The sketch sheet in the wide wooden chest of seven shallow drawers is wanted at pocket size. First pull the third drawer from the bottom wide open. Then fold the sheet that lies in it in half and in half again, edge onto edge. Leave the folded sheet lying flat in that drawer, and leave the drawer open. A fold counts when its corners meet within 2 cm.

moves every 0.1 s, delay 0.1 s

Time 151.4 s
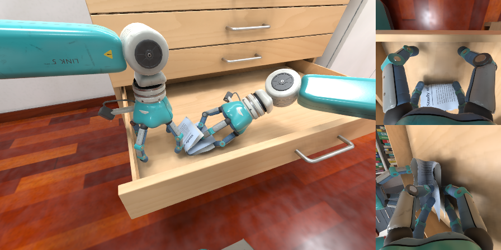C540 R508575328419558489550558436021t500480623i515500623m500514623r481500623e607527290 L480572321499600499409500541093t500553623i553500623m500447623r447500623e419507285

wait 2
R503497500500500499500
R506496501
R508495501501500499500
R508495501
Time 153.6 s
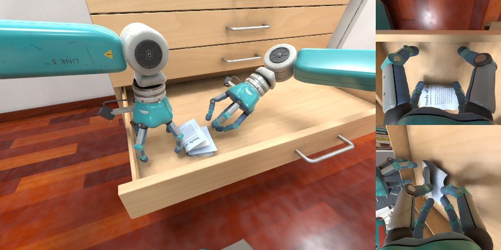C540 R517570336429564471569555452032t500469624i515500623m500514623r475500624e606521302 L480572321499600499409500541093t500553623i553500623m500447623r447500623e419507285

Rt500477500r486500502
Rt500477498r485500501
Rt500477496r485500501
Rt500477494r485500500
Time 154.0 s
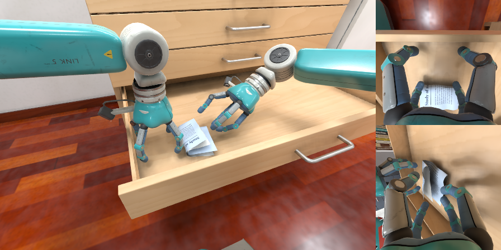C540 R517570336429564471569555452057t500444625i515500623m500514623r460500626e606521302 L480572321499600499409500541093t500553623i553500623m500447623r447500623e419507285

Rt500478492r485500499
Rt500481492r485500498
Rt500486493r485500497
Rt500490495r485500497
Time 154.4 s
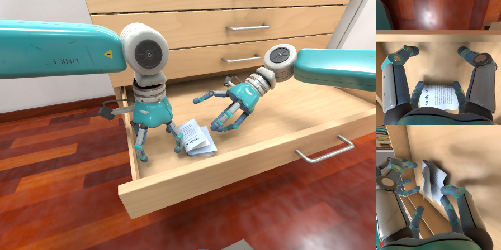C540 R517570336429564471569555452085t500416615i515500623m500514623r440500625e606521302 L480572321499600499409500541093t500553623i553500623m500447623r447500623e419507285

Rt500492496r485500496
Rt500507506r497500500
Rt500502503r489500496
Rt500491493r486500493
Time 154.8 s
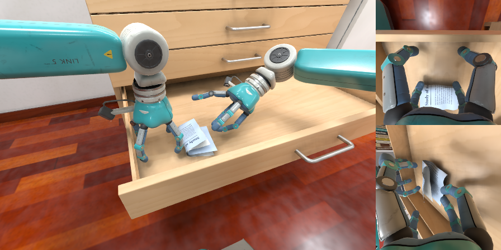C540 R517570336429564471569555452086t500415616i515500623m500514623r429500623e606521302 L480572321499600499409500541093t500553623i553500623m500447623r447500623e419507285

Rt500485488
Rt500486488r487500492
Rr487500491
hold
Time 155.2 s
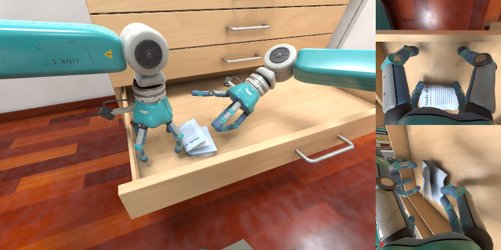C540 R517570336429564471569555452103t500398603i515500623m500514623r412500614e606521302 L480572321499600499409500541093t500553623i553500623m500447623r447500623e419507285

Rr492500494
Rr494500496
Rr496500497
Rr498500498
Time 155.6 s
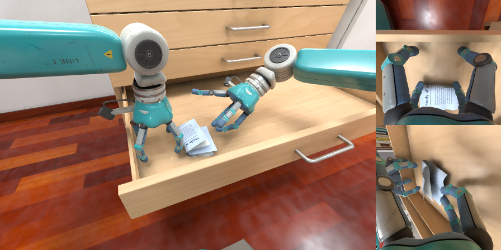C540 R517570336429564471569555452103t500398602i515500623m500514623r402500606e606521302 L480572321499600499409500541093t500553623i553500623m500447623r447500623e419507285

Rr499500499
Rr496500496
R500499499500501500500 L500499501500501500500
R499501494500506500500r497500497 L500501504500505500500
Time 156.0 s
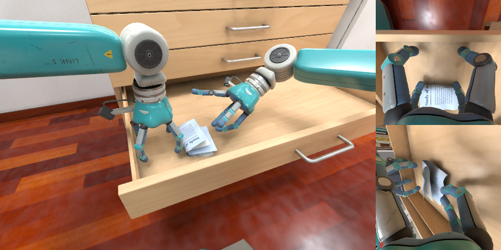C540 R517570335429564472568555452103t500398602i515500623m500514623r400500605e607521301 L480572321499600499409500542093t500553623i553500623m500447623r447500623e419507285

R498503489500511500500 L500504507500510499500
R497503488500511500500 L499505508500512499500
R494502490500509500500 L499505508501512500500
R491501493500505500500 L500505507501510500500
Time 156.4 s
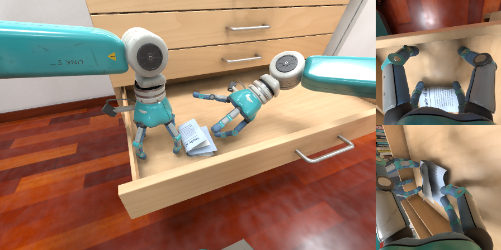C540 R516571332426564481561554443103t500398602i515500623m500514623r400500604e609522296 L480574324500600499416500554093t500553623i553500623m500447623r447500623e420506285

R489501496 L500505505500507500500
R488501497 L501504503
R489501498 L502503501
R490500498
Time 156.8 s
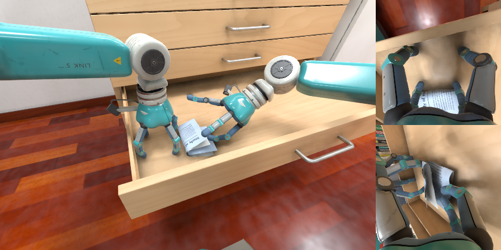C540 R510573330425564483560554441103t500398602i515500623m500514623r400500604e607524296 L480577326500600499421500561093t500553623i553500623m500447623r447500623e423506285

R491500499e495501504 L500500499
R491501499
R492501499
R493501498
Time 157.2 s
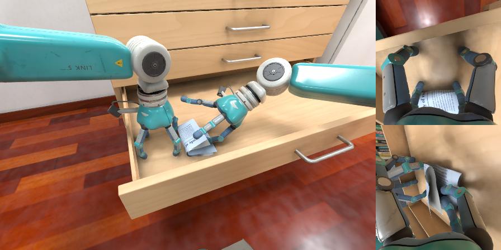C540 R506574329425564483560554441103t500398602i515500623m500514623r400500604e605525297 L480577326500600500421500561093t500553623i553500623m500447623r447500623e423507285

R494501499
R496500499
hold
hold
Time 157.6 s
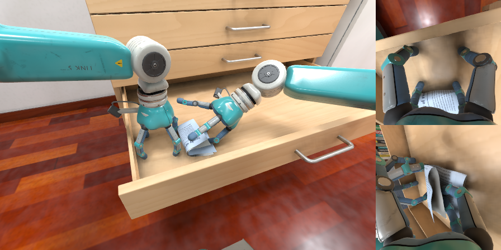C540 R504574329425564483560554441103t500398602i515500623m500514623r400500604e603526297 L480577326500600500421500561093t500553623i553500623m500447623r447500623e423507285

hold
R500501500
R499504500
R499504499 L500499500500501501500
R500502499
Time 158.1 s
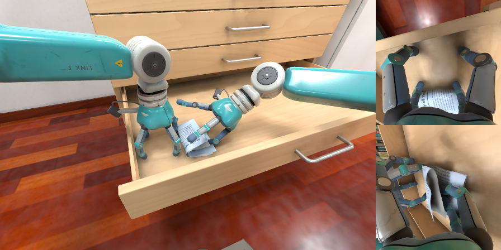C540 R504576329425564483560554441103t500398602i514500623m500514623r400500604e603527297 L480577326499600500421500561093t500553623i553500623m500447623r447500623e423507285

L500498500500500500500
L500498500
R500499500
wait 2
L504499499501498500500
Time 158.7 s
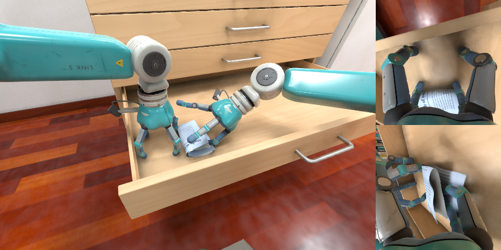C540 R504576329425564483560554441103t500398602i514500623m500514623r400500604e602527297 L480577326499600499421500561093t500553623i553500623m500447623r447500623e423507285

R500500500 L508499498501496500500
L508499498500496500500
Ri501500500 L507499499500497499500
L506499499
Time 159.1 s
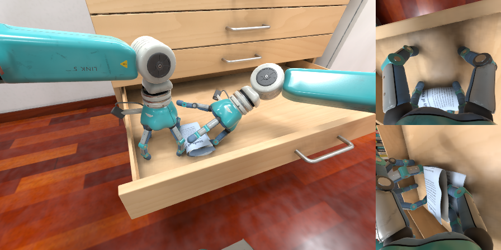C540 R504576329425564483560554441103t500398602i514500623m500514623r400500604e602527297 L483577326500600500418500557093t500553623i553500623m500447623r447500623e426507285

L505498500501500498500
L504497500501500496500r499500500
L503496500501500495500r499500500
L504496500501500495500
